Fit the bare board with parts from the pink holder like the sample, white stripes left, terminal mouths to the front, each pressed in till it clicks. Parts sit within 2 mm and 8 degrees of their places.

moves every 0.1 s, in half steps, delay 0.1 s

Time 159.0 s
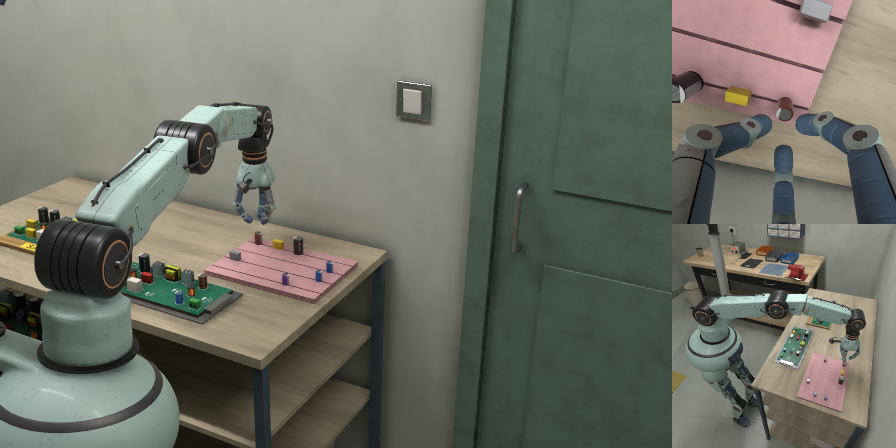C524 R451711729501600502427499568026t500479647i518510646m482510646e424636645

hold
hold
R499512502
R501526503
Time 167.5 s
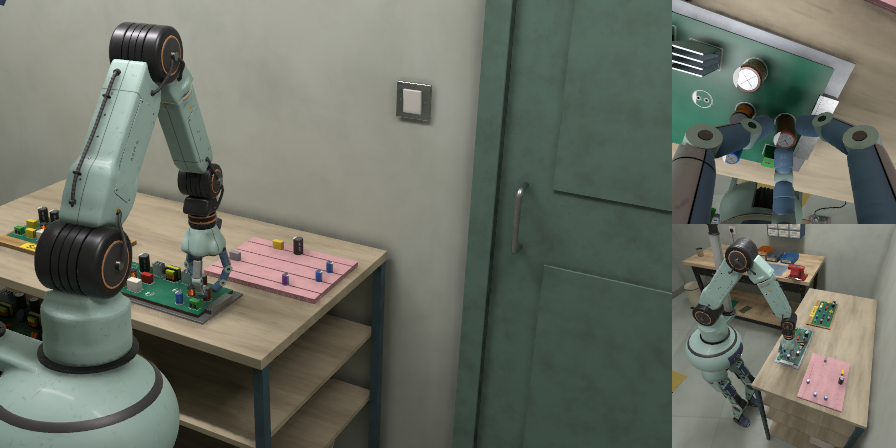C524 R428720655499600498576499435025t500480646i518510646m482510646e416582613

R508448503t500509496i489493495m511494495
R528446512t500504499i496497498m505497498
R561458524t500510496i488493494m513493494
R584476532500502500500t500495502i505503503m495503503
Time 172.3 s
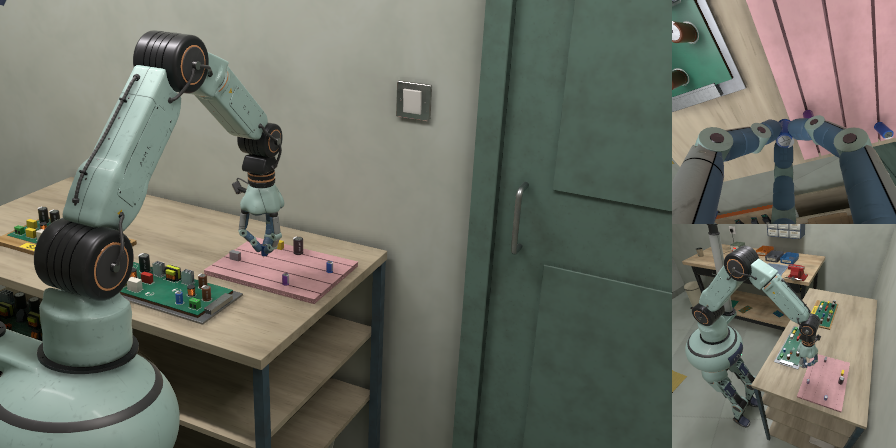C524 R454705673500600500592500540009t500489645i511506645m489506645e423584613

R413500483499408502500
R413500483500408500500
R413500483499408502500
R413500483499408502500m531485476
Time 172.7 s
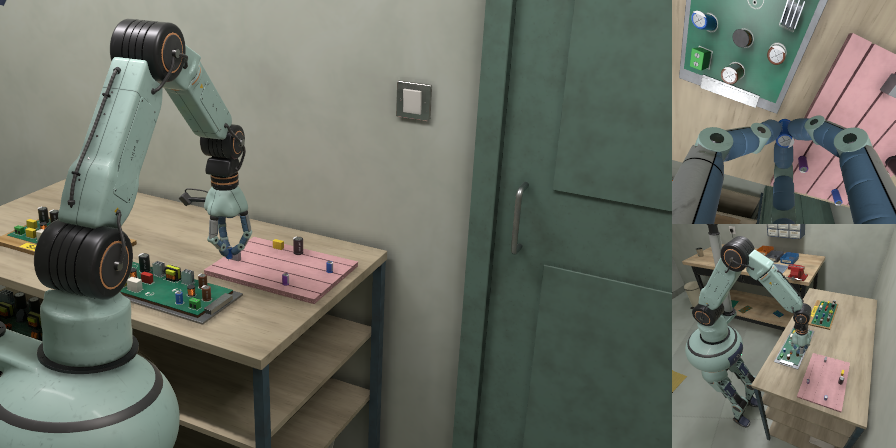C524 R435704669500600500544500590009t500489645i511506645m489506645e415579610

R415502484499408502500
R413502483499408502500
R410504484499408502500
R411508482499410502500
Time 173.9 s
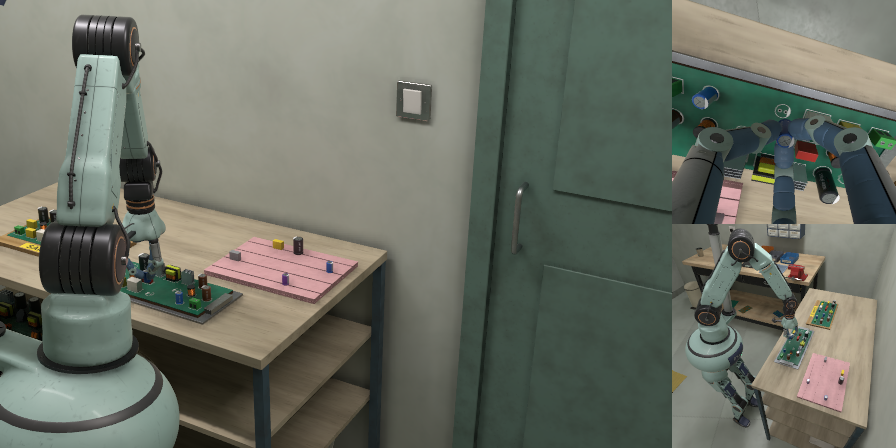C524 R396715661500600499428501569009t500489645i511506645m489507645e399579613

hold
R500502500
R503512499502494501500
R504522498502488501500
R502522497
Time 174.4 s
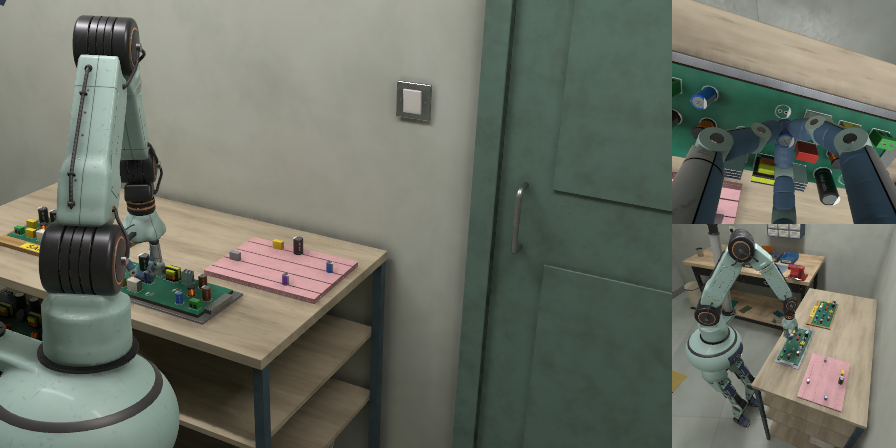C524 R396716661500600500426500568009t500489645i511506645m489507645e400580614

R501520498
R500514500i470485477m531486476
R500510500
R500506500
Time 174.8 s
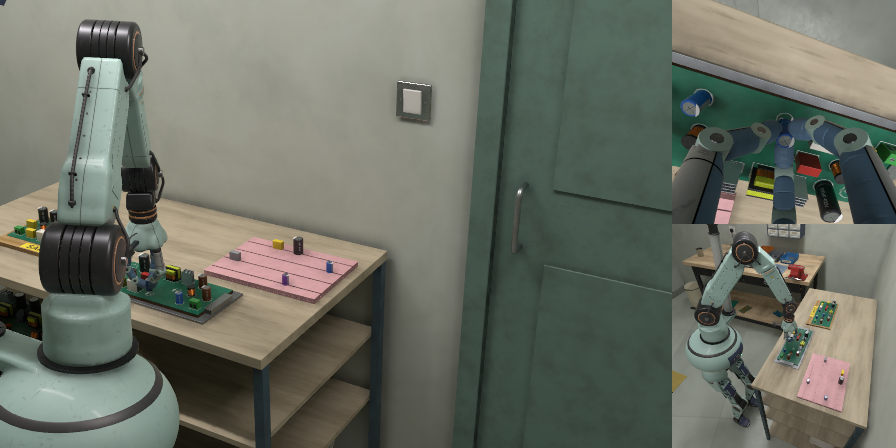C524 R396720660500600500424500565009t500489645i511506645m489507645e400582616

R500506500
hold
R500506500
hold
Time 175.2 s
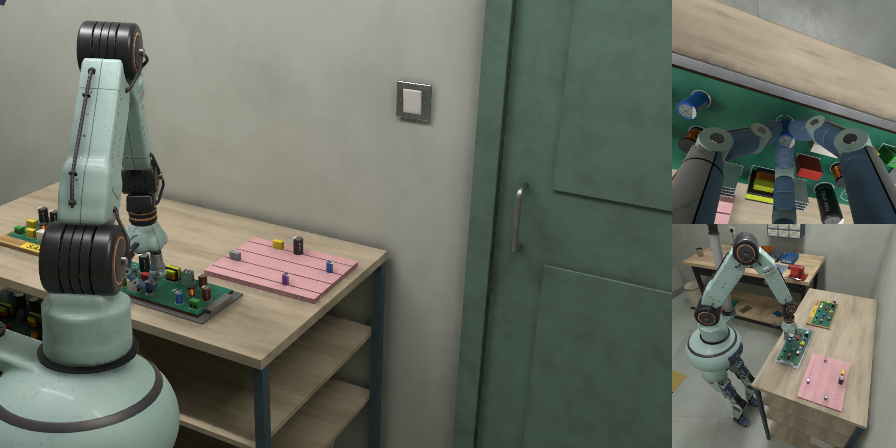C524 R396721660500600500424500565009t500489645i511507645m489507645e400582617

hold
R500506500
R500510500
R500516500
R500522500
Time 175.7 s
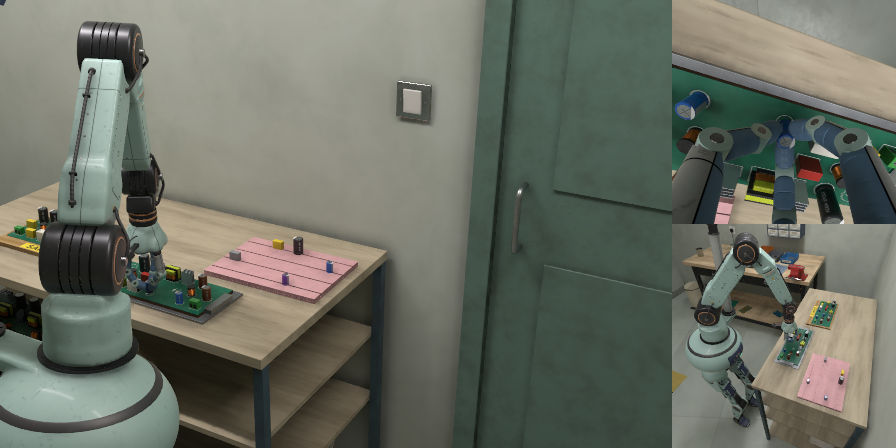C524 R396722660500600500424500565009t500490645i511507645m489507645e400583618

R500526500t500520487
R500528500t500521487i471483477m529483477
hold
hold
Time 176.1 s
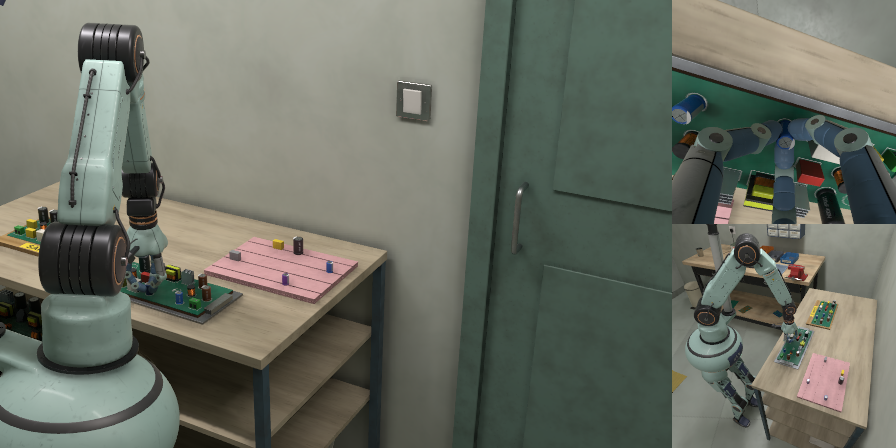C524 R396723660499600501424499565008t500489644i511506645m489506645e400584619

R500514500
R500506500
R500502500
R500498500
hold
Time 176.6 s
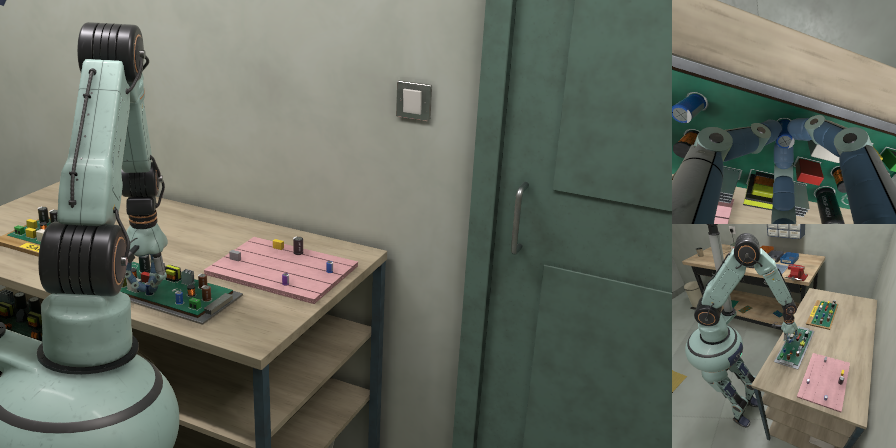C524 R396723660499600500424500565009t500489645i511506645m489506645e400583618

hold
Rt500517490i477487484m523487484
Rt500506497i492495496m508495496
Rt500499500i501500500m499500500
Rt500497500i502501500m498502500
Rt500497500i503502500m497502500
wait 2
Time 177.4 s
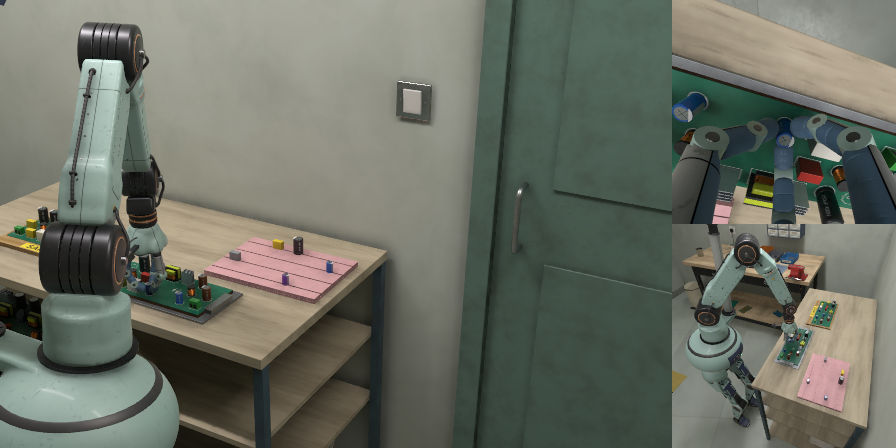C524 R396723660500600500424500565017t500485645i515508646m485508646e400583618

Rt500498500i501501500m499501500
R500498500t500497500i502501500m498501500
R500486500t500496501i502501501m498501501
R502472501
R503452502i501501501
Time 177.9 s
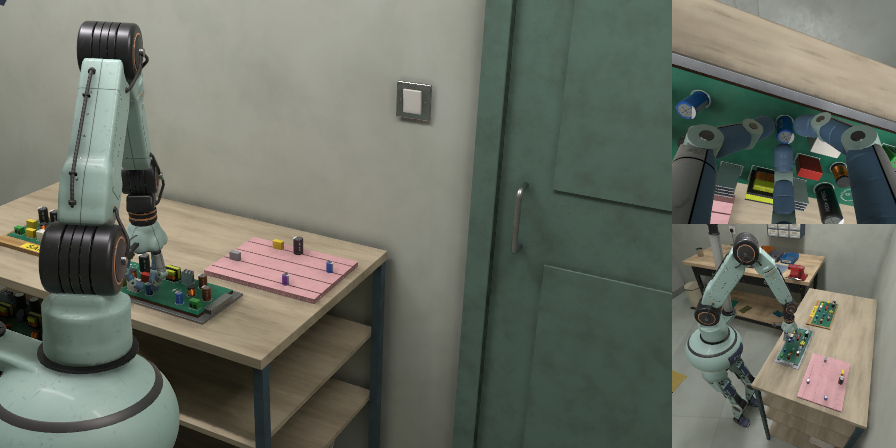C524 R396720660500600500424500565022t500481646i517509646m483509646e400582617

R509438508
R534446532500508500500
R561464557499518502500
R573480570497524501500
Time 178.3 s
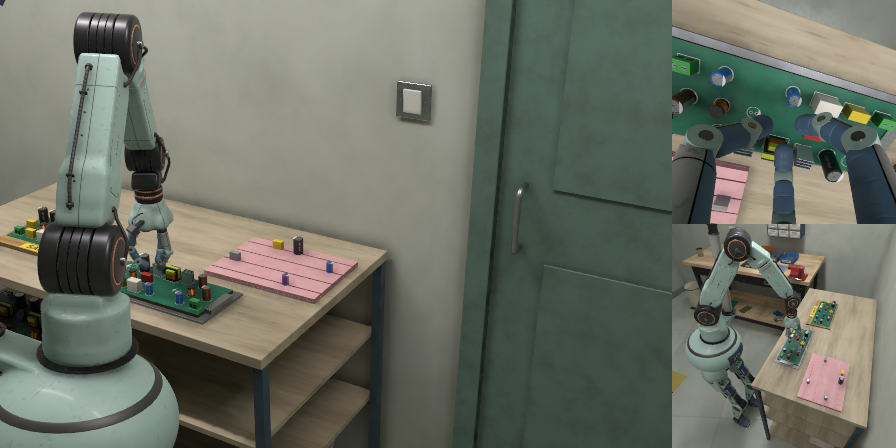C524 R401709665499600500427500568024t500480646i517510647m483510647e401578611

R577490572498528499500
R577494572501530498500
R575498571501530498500
R577500572501532498500
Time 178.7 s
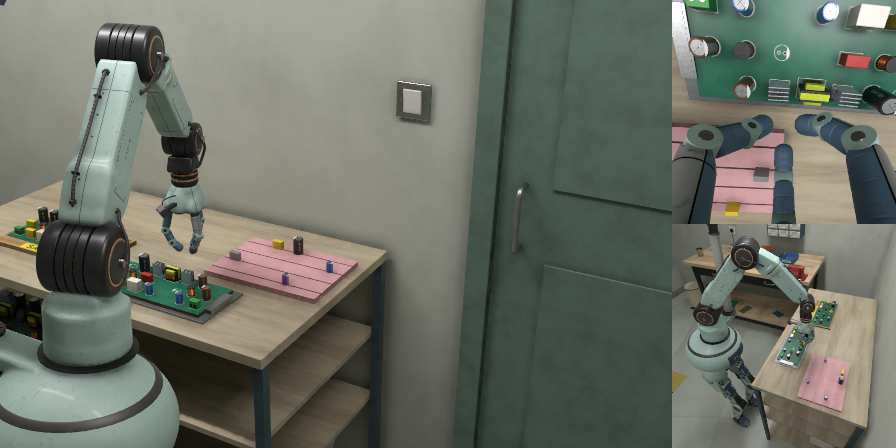C524 R420707683499600499446500584024t500480646i517510647m483510647e410586620

R577500572501530498500
R577498572501530498500
R577500572501530498500
R577502572503530499500
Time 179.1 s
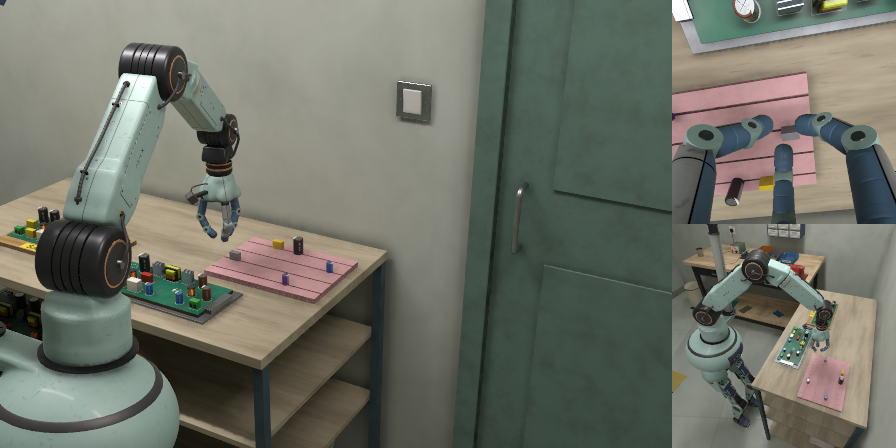C524 R437707700499600499467501594024t500480646i517510647m483510647e418597629

R577502572503530499500
R577504572501530498500
R574508573501528498500
R565514565501522498500
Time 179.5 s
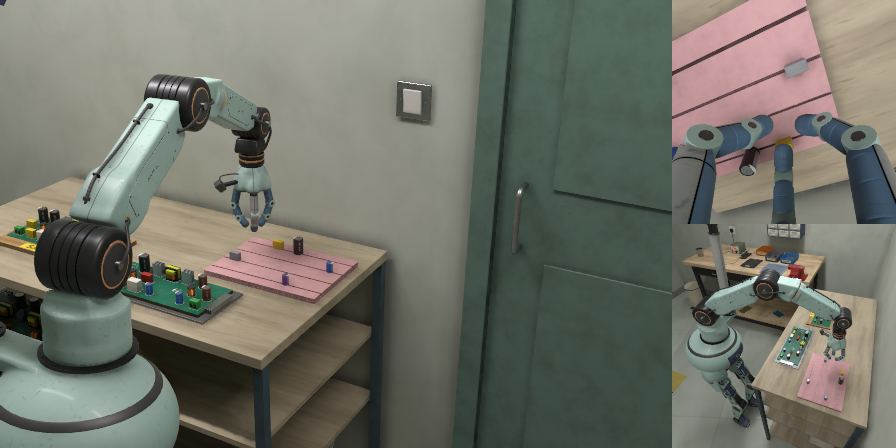C524 R452708713499600499486501599024t500480646i517510647m483510647e424611636

R554520553503516499500
R536522533503508499500
R518522517
R506512509501500498500
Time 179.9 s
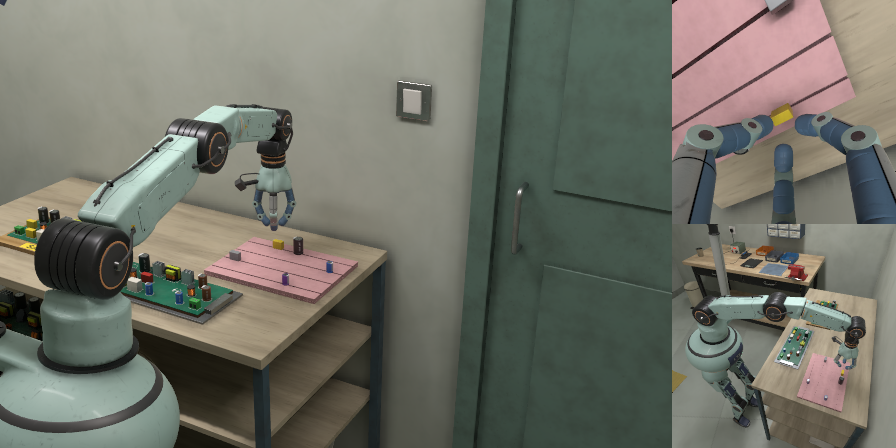C524 R462713723499600499496501600024t500480646i517510647m483510647e431637643

R502504504
hold
hold
R500512500
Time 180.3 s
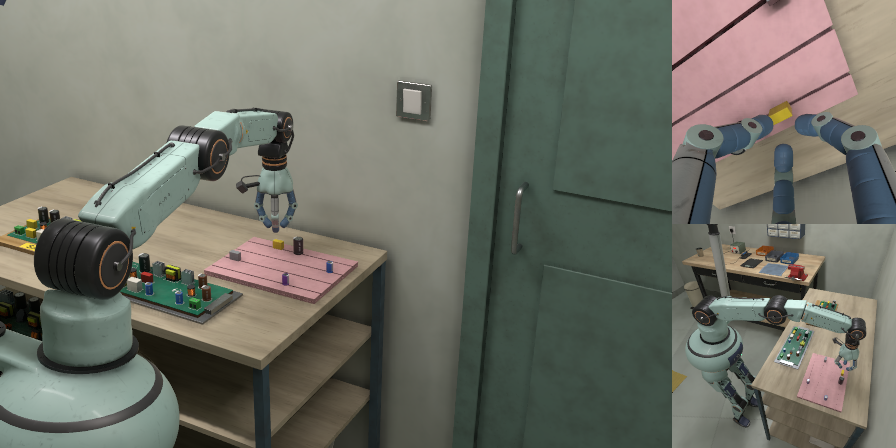C524 R462713723500600499496501600024t500480646i517510647m483510647e431639644

R501524498498500499500
R501534498
R500536500
R501532503
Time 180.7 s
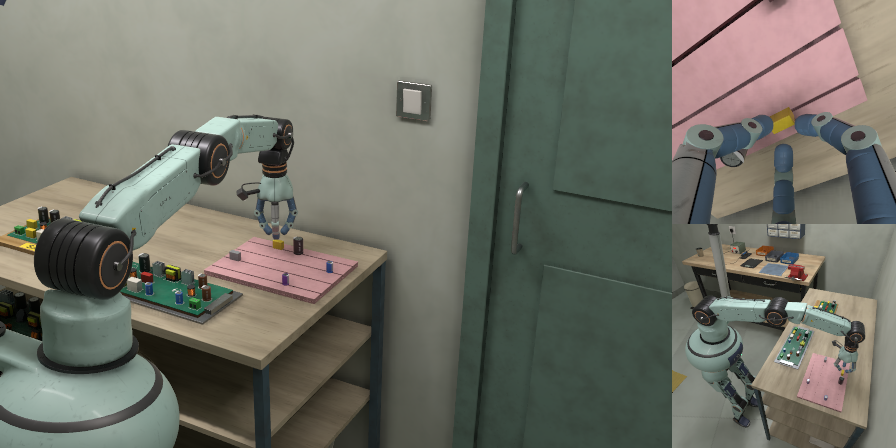C524 R462719723500600499496501600024t500480646i517510647m483510647e431641644

R502528501
R500522500
R500512500
hold
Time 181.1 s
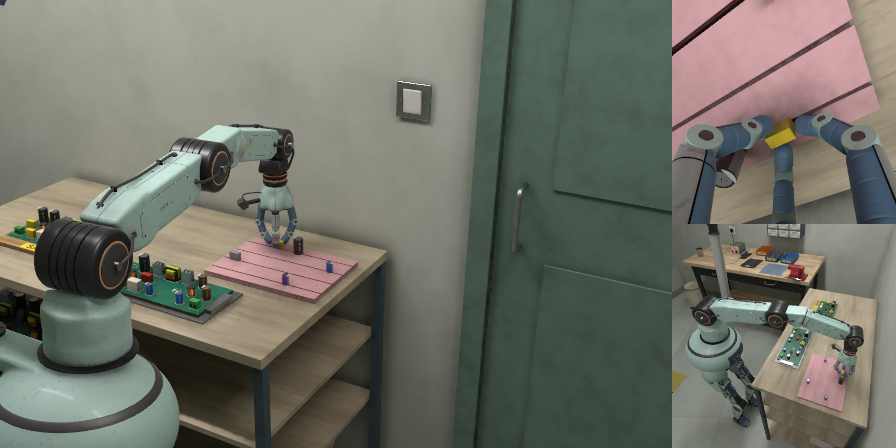C524 R462724723500600499496501600024t500480646i517510647m483510647e431645644

hold
Rt500505500i495497500m505498500
hold
Rt500505500i495497500m505497500
Rt500505500i495497500m505497500
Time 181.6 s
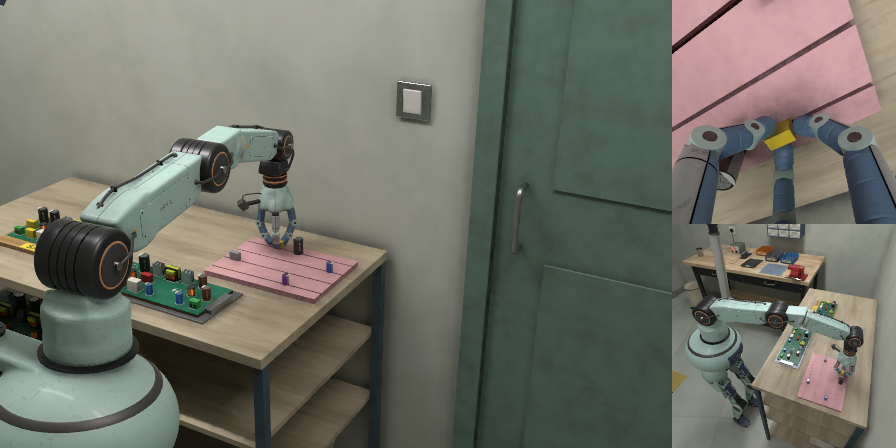C524 R462725723500600499496501600016t500484647i514508647m486508647e431645644

Rt500501499i497498498m503498498
Rt500504498i493496496m507496496
Rt500507495i489494493m510494493
Rt500508496i490495494
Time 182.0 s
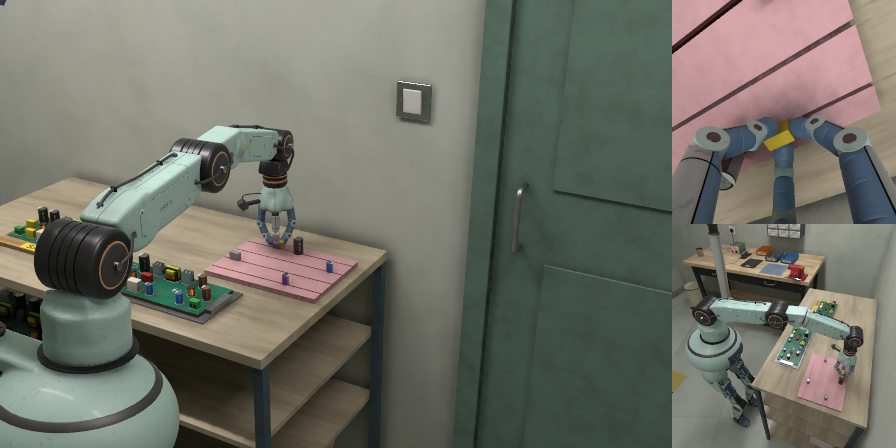C524 R462725723500600499496501600013t500485647i512507647m488507647e431645644

R500498500m509495495
R500486500i491495495
R500470500
R498448499m510494495
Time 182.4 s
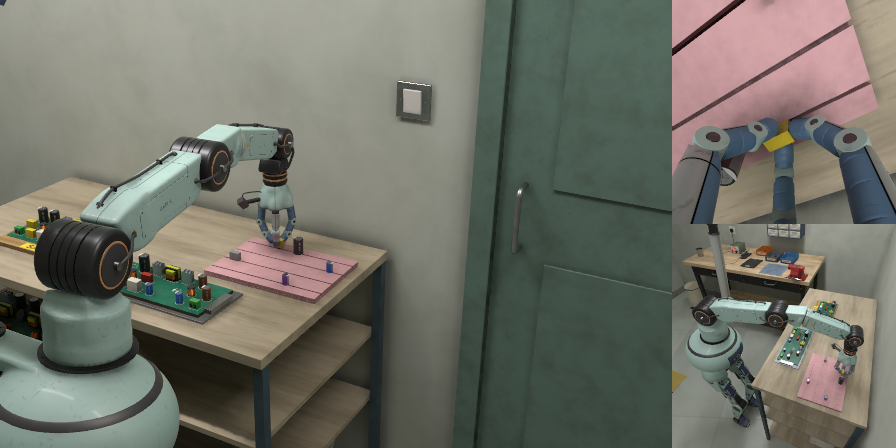C524 R462723723500600499496501600012t500486646i512507646m488507646e431645644

R492432497t500508497
R466434487
R434446473
R412464463
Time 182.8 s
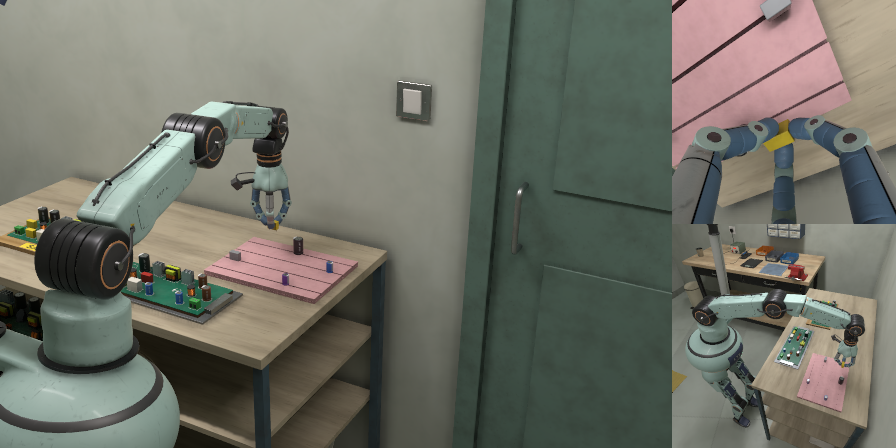C524 R455708721500600499496501600012t500486646i512507646m488507646e427624641

R403482457
R401492458
R401496458
R398500459
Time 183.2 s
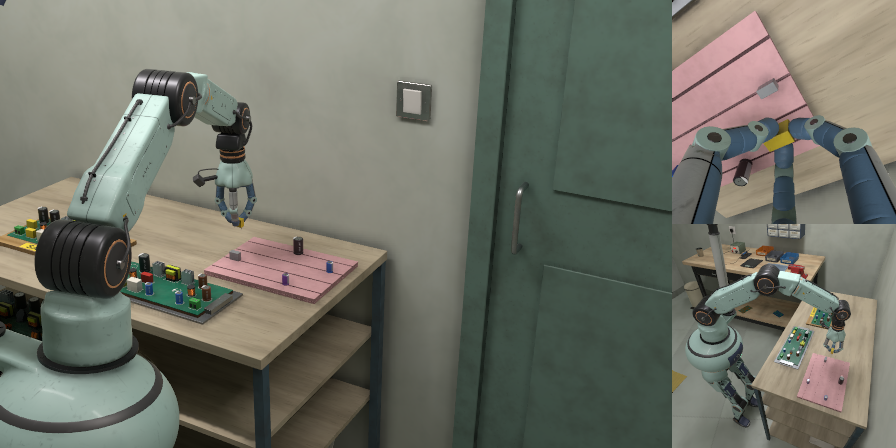C524 R433705711501600499496501600012t500486646i512507646m488507646e416605635

R401502458500502500500
R401500458
R401500461
R401500461
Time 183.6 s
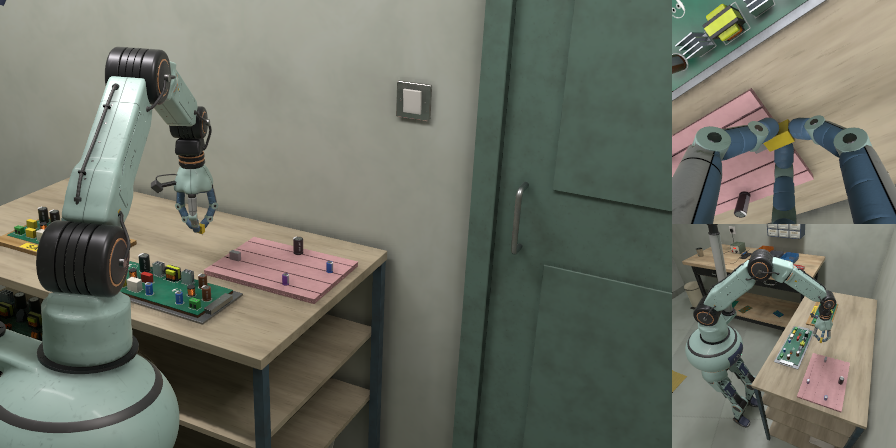C524 R411705702501600500497500600012t500486646i512507646m488507646e405595629

R402500459
R401502458
R400504460499502502500
R401508461
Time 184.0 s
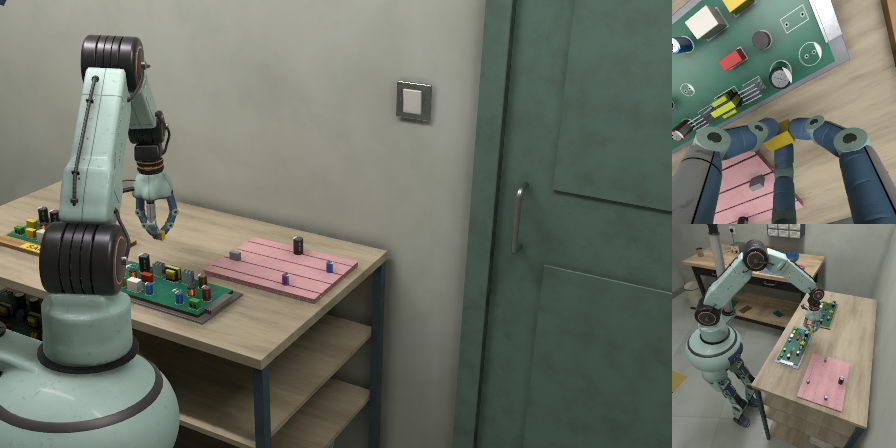C524 R389706693501600500498500600012t500486646i512507646m488507646e396589625

R406514461
R424528469
R448540480499500502500
R474540492
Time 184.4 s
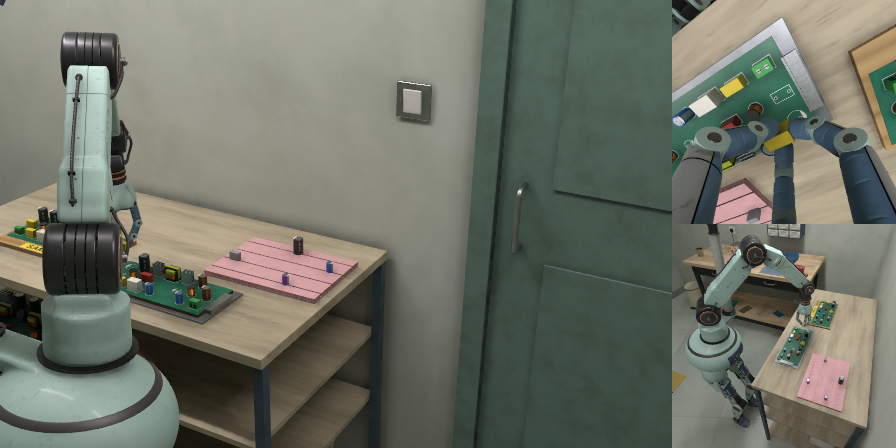C524 R373711686501600499498501600012t500486646i512507646m488507646e388589624

R494532498
R500518500
hold
R500500500
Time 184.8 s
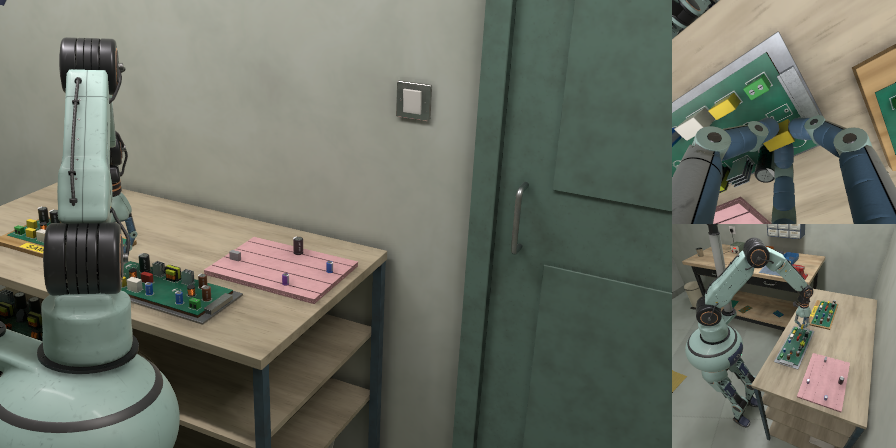C524 R372716686501600499498501600012t500486646i512507646m488507646e387591626

hold
R500502500
R501512498497498501500
R501522498
R501522498498498499500
R500518500
